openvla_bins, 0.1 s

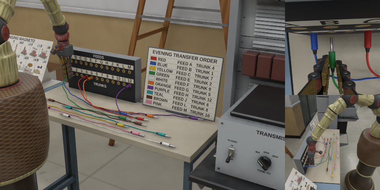R -419 -114 2195, 6 90 44, 85 18 -50, 13. Base. Camera 803, -1 -93 -36

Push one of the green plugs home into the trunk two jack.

129 127 130 127 128 128 0 128 128 128
